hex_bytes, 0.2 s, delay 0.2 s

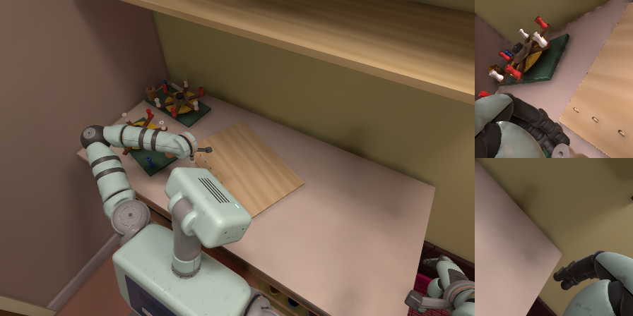R 360 587 126, -1 100 0, 53 0 85, 81, tips 13 -10 103, 18 89 104, 3 90 105. L -205 824 655, 1 100 0, 29 0 -96, 14, tips 13 -26 104, 20 -52 105, 6 -53 105. Base. Camera 919, -2 79 61, 100 3 0

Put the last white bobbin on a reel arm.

8008008008008008000008008008008008008008008008005F767D79B80F7F965BFFF800800800800800800800800800800800800
